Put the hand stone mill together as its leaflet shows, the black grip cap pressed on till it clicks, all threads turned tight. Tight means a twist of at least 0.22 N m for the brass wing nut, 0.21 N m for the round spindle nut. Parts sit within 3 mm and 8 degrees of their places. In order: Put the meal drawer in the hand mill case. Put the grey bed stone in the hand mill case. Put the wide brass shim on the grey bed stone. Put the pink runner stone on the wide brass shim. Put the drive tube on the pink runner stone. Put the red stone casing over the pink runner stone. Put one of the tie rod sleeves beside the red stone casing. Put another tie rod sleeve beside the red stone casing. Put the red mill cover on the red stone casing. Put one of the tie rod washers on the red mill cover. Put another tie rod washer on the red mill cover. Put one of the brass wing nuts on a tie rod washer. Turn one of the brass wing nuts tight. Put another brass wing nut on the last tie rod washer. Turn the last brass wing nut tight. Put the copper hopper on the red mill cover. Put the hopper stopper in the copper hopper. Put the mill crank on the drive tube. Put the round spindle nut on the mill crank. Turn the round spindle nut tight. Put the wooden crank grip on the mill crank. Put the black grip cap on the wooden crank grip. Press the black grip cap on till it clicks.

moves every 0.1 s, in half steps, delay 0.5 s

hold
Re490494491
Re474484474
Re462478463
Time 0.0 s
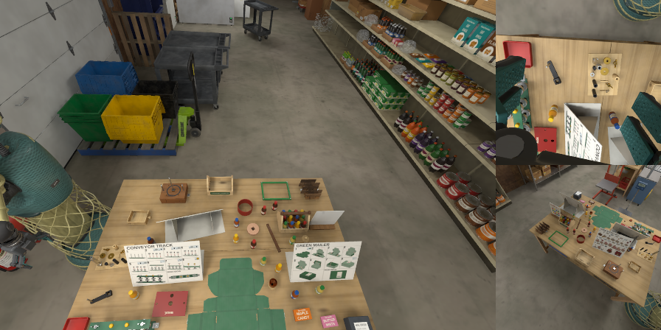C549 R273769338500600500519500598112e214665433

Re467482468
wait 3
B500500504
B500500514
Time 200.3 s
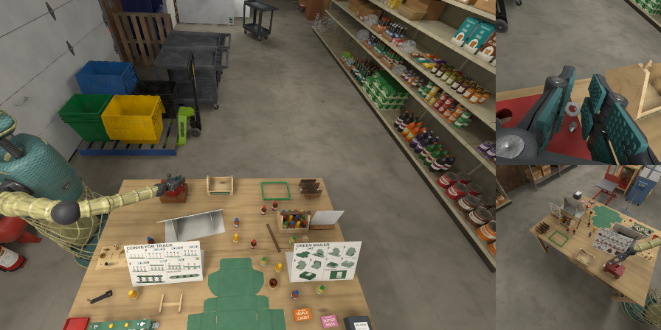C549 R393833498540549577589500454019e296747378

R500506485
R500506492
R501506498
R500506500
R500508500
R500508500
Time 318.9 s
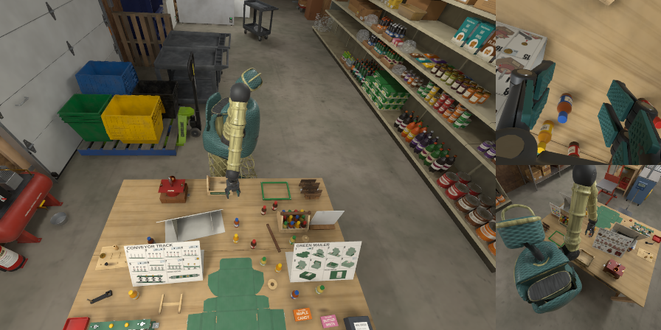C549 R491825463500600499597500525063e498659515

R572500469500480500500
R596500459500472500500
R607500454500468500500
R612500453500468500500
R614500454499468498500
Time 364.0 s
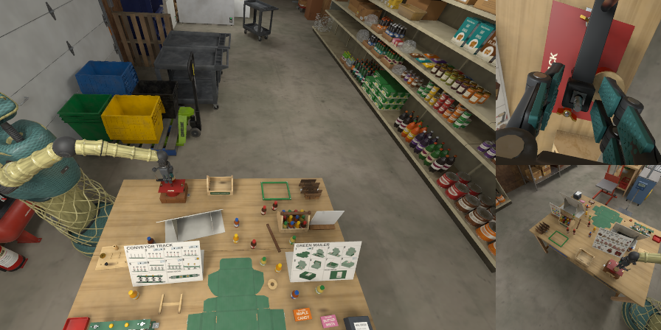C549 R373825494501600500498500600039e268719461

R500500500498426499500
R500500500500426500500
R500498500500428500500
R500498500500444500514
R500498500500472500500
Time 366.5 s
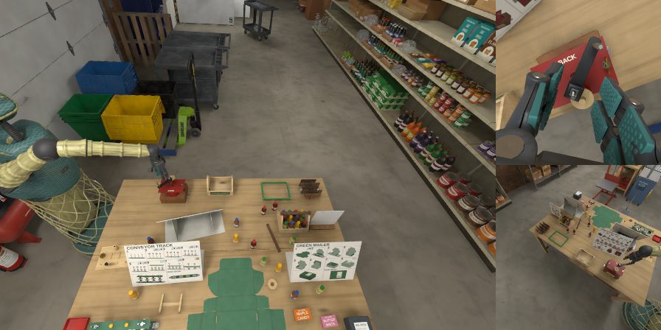C549 R366804483502600500421502561046e262707443

R424526397499480502500
R425526400498480501500
R425526400499480502500
R425526400499480502500e445498411
R424526395499482502500e443500410
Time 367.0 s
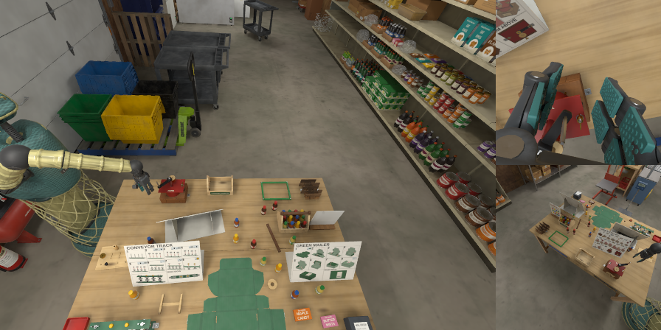C549 R344812453502600500410501544047e247694414

R424526397499482502500e440502416
R423526399499480502500e439504420
R425526400499480502500e436508421
R427526400499482502500e436512423
R425530400498482501500e433516424
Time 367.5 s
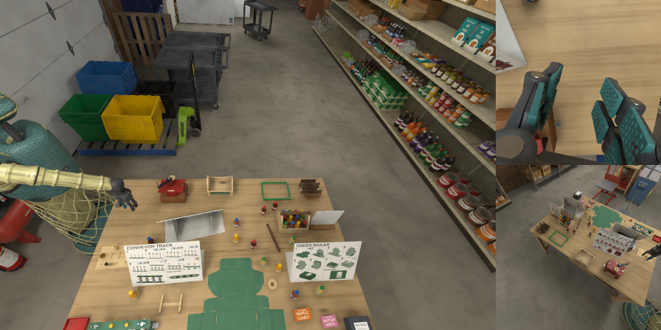C549 R326819428501600500404501528047e235692395

R425538400498482501500
R429546402499482502500
R435562410499482502500
R442576421498484501500
R452592438498488501500e494546459
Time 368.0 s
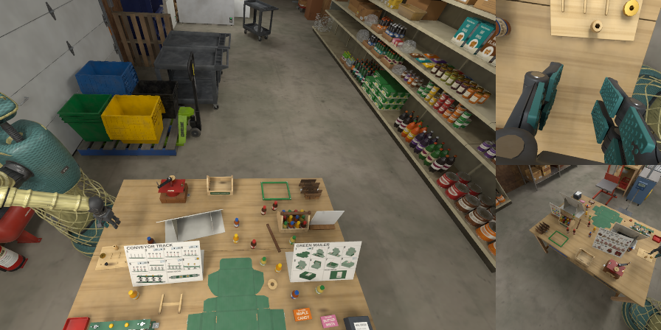C549 R306826400501600501401501511047e218694372

R468598456498492499500
R483582477500496500500
R494554492
R498526499
R499506502498500499500
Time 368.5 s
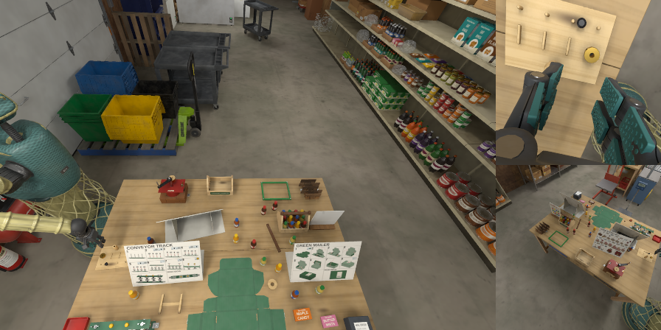C549 R288843376500600500400500494047e203702354

hold
hold
hold
hold
R499498502
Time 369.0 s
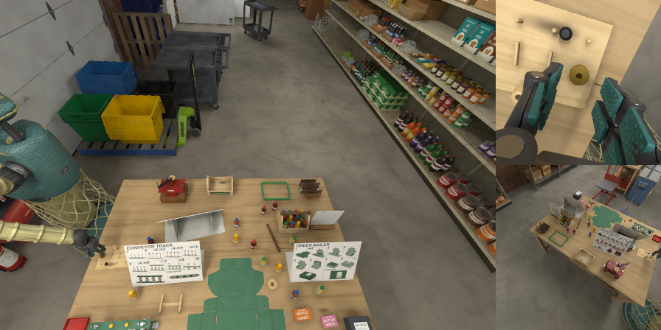C549 R285859371500600500400500491047e208711350

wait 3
R500522500
R500546500
R500562500e536536497
R500560500
R498544501
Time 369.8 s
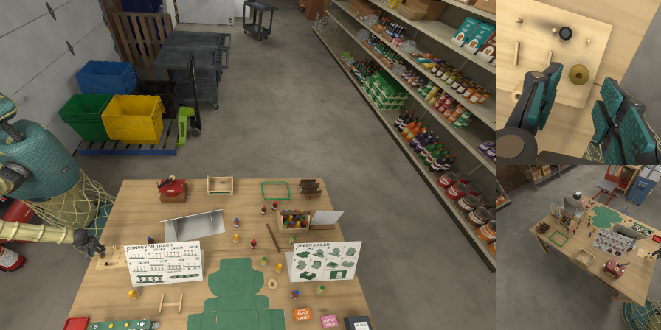C549 R285859371500600500400500491047e208711350

R499524502
R499510502
hold
hold
R500498500500500500470
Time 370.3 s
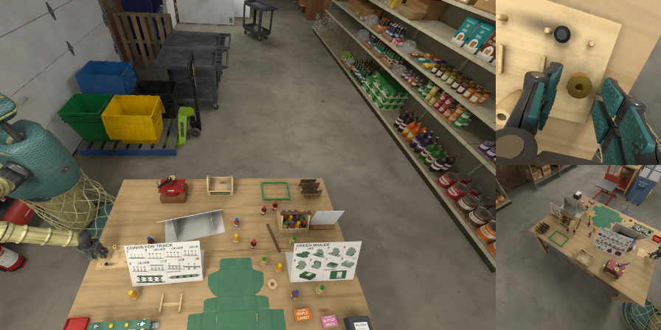C549 R285872371500600500400500491047e217718350

hold
hold
R499500502
hold
hold
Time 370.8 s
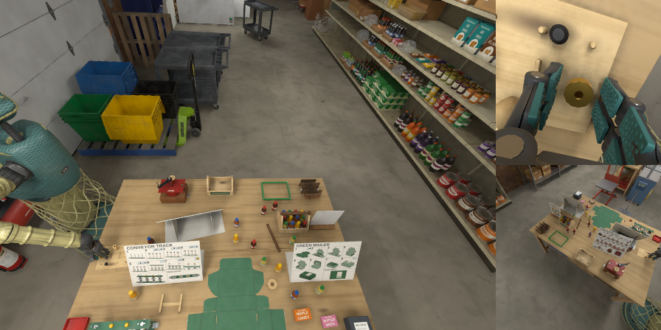C549 R284874371500600500400500491046e218719350

R500480500
R499454502
R503422505
R504398509500498500500e443454497
R510380517499496502500e438450500
R518372525499494502500e444448510
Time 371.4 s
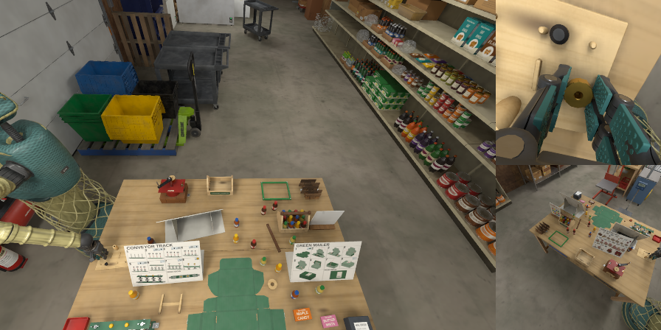C549 R284874371500600500400500491029e217718350

R528372536499492502500e456452517
R535376549500490500500
R542384561500486500500
R549394571499484502500
R558408579501482502500
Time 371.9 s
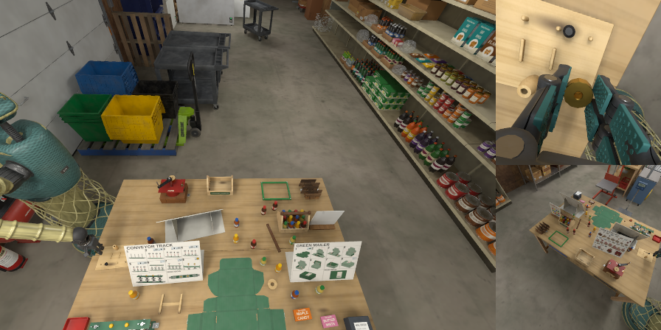C549 R285853372501600500401500490029e206708350

R562422587502480501500
R564434594502478501500e547486541
R567444598500478500500e558492546
R572456602501478498500
R574466604501476498500
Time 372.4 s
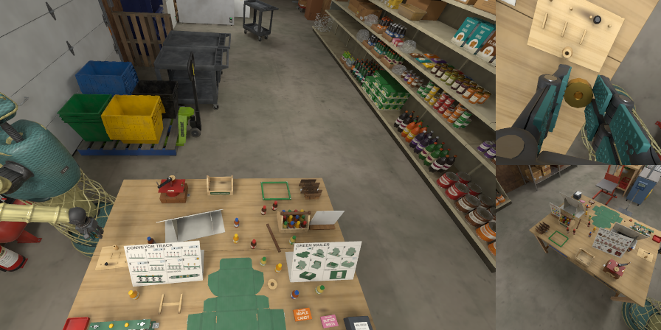C549 R295821386500600499402500479029e200696358

R573472606502476499500
R573478606502476499500
R575486607501476498500
R575492607501476498500e578522566
R575496609501476498500e578530566
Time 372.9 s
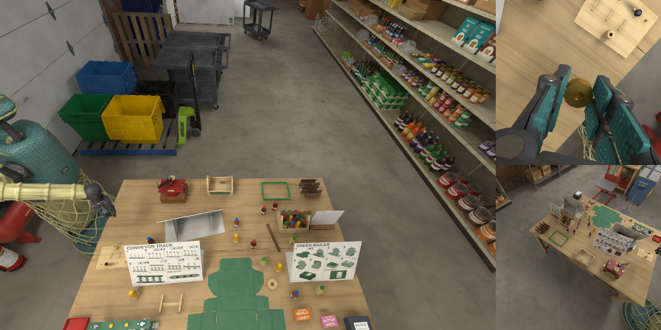C549 R313804411500600499408499460029e214692371

R575498607501476498500
R575500607501476498500
R575500607501476498500
R577500609501474498500
R575502607501476498500
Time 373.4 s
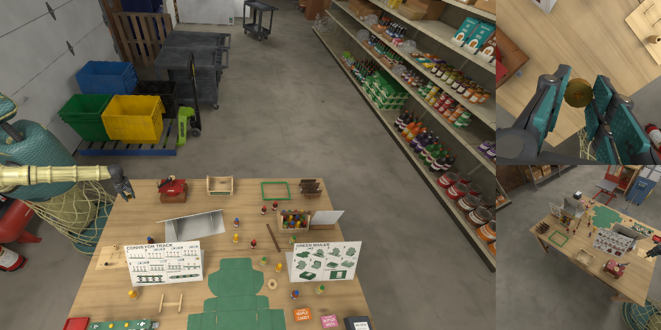C549 R332798440500600500420499440029e234694390

R575510607501476498500
R572518602501476498500e562566587
R560536586501480498500
R546550562501486498500
R526552534501492498500
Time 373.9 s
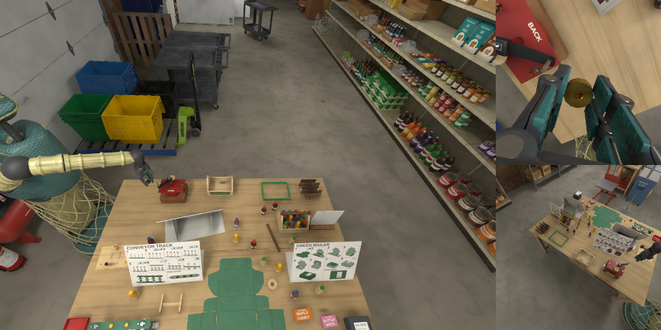C549 R353798469499600500436499423029e254704412

R511546513
R504528501
R501510498501500498500
hold
hold
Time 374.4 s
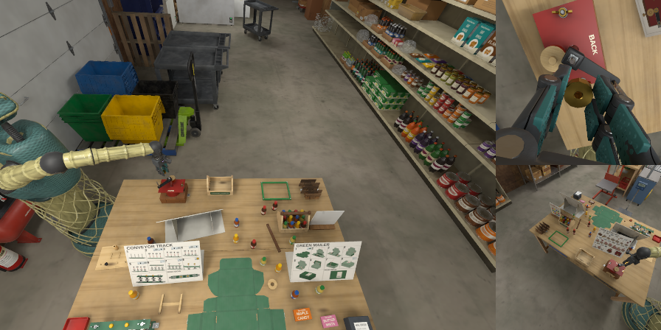C549 R369805494499600500451499413029e269721434

hold
hold
R501498498
R499498498
hold
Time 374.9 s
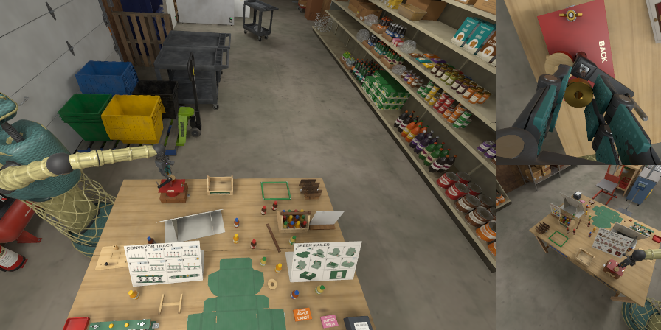C549 R371811496500600500453500412029e271724435

hold
R500500500
hold
R502500499
R510502494
R514504493
R514506493
R510504494
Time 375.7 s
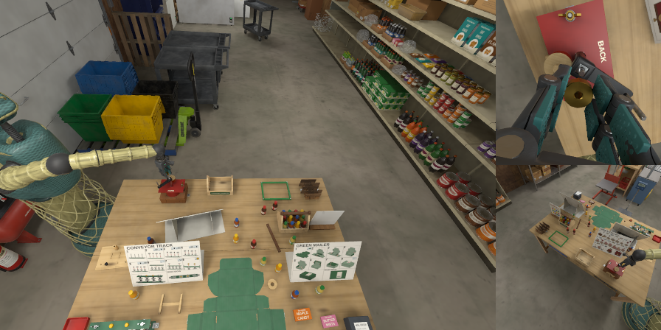C549 R371811495500600500453500412029e271724435

R505504497
R502504499
R500506500
R500506500
R498506499
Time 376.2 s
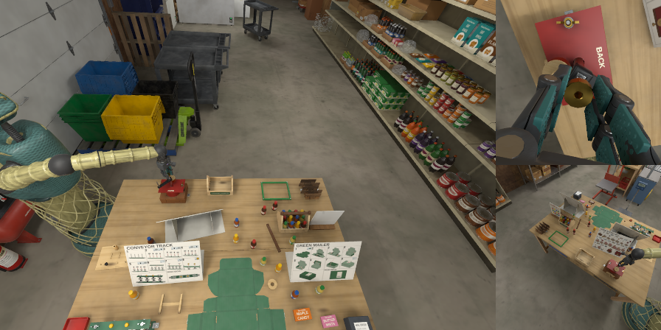C549 R374813494500600500453500412029e273727436

R498506499
R500508500
hold
hold
hold
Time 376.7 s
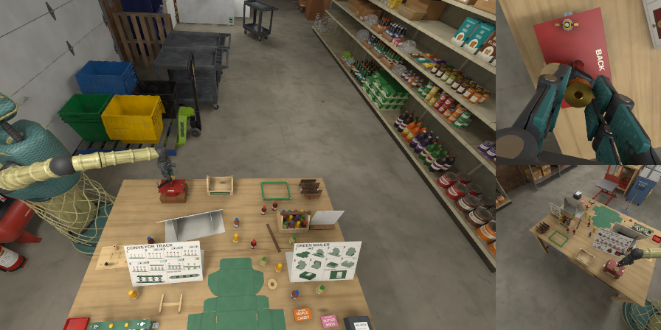C549 R374814493500600500453500412029e273728436

R500510500
R500516500
R502518501
R502510501498506499500
R502504501498544499500
R502500501499582498500e495486517
R502498499499602498500
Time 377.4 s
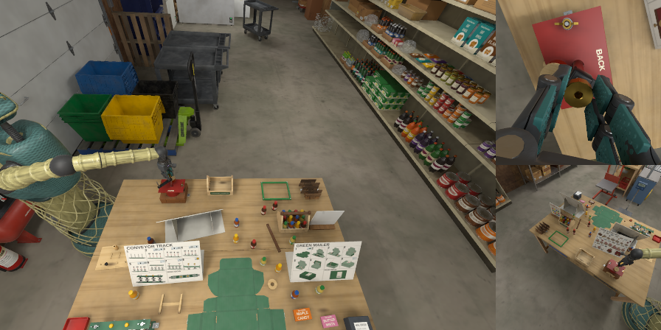C549 R374815493500600500453500412029e273728436

R502500499498600499510
R502498499498564499505
hold
hold
R499500502
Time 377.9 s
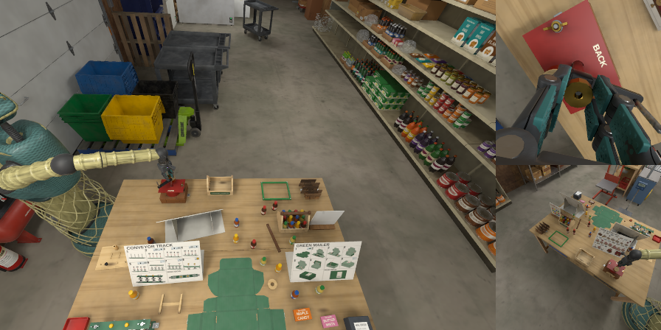C549 R374818494500600500428500430029e273728438

R492500521
R488500538
R487498534
R491500510
R509500451
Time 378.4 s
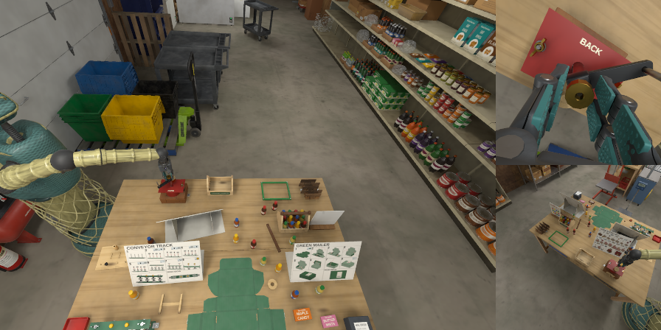C549 R374818493500600499404499471034e272725442

R527500406
R529500423
R515500483
R491498564
R471496610
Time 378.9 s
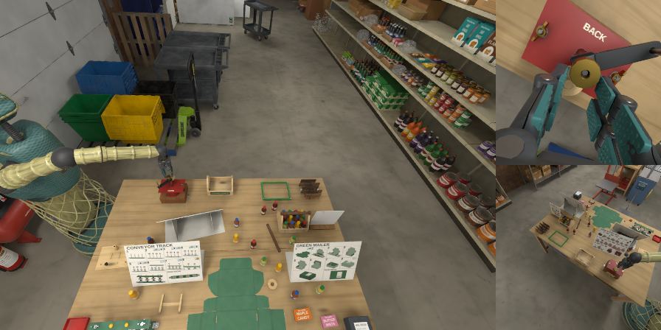C549 R372818499500600499404499471034e272724445

R471496585e495486536
R486498523
R510500439502502499500
R528500394
R529500421
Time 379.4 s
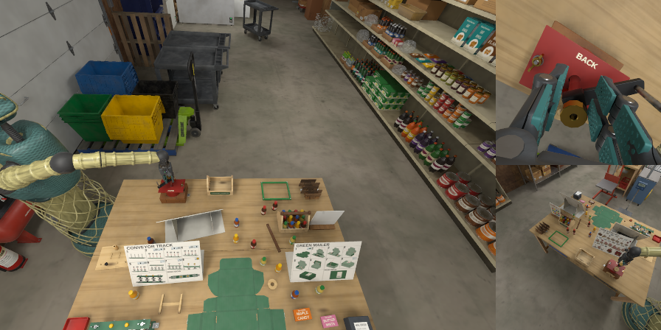C549 R376818490499600499404499471036e272726441

R517500484
R489500563
R470498606
R473498586
R486498523
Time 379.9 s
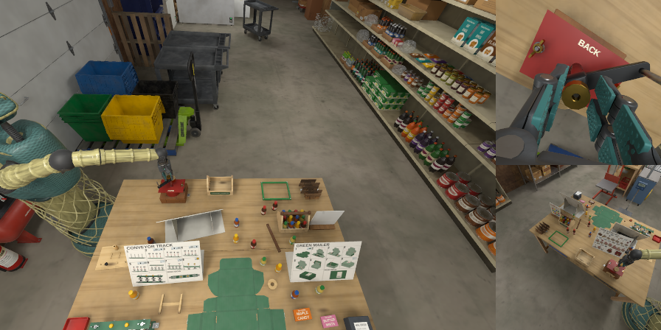C549 R375818489500600500404500471034e272724439

R509500442
R529500392e504514437
R529500421
R517500484
R489498563
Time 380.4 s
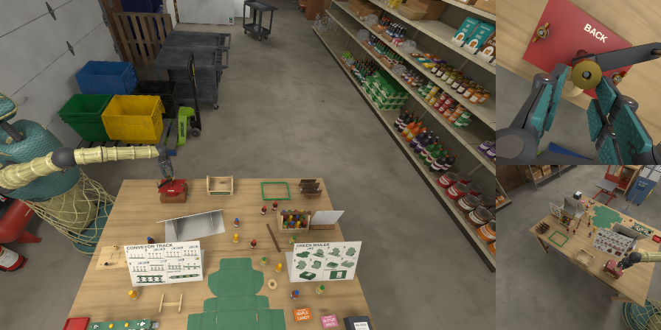C549 R372818501500600499404500471034e272724446

R469498608
R473498586
R486498523
R509498442
R528498394
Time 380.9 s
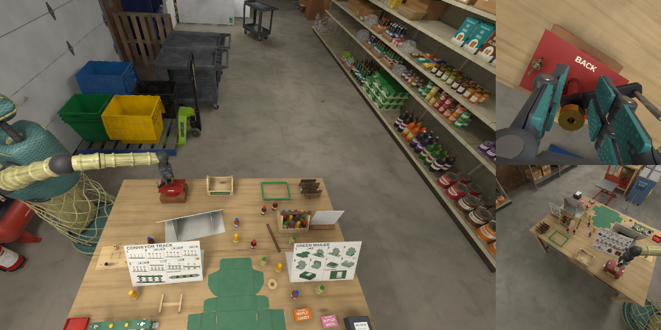C549 R377818486500600500404500471034e273726438

R529500421
R516502486
R489500563
R469498608e501494552
R473498586
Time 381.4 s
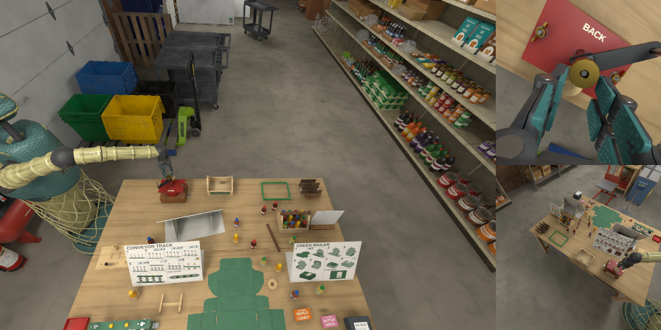C549 R374818493500600499404500471034e272724440

R484500531
R492500500
hold
hold
hold
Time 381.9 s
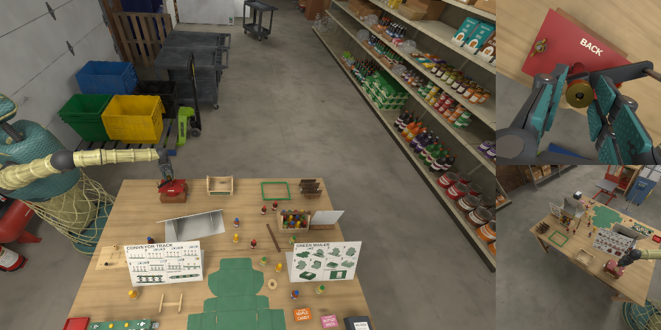C549 R373818499500600499404500471035e272725446

hold
R516500440
R532500395
R531500413
R516500479
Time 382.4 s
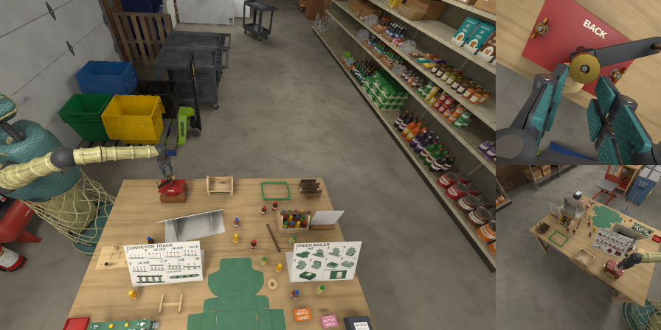C549 R371818501500600500404500471034e272724445

R490498561
R471496610
R473496588
R486498521
R510500440
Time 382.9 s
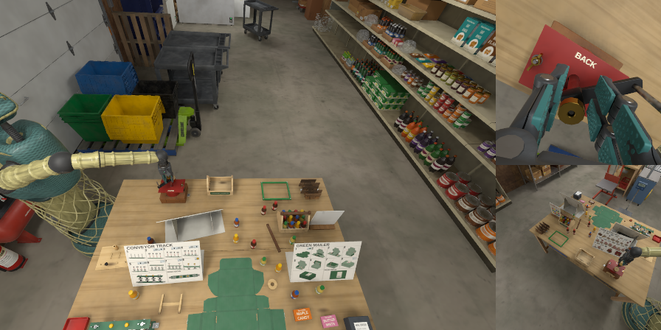C549 R376818486500600500404500471034e272725438

R528500394
R529500423
R514500485e508516492
R489500563e504504530
R472498606e498492555
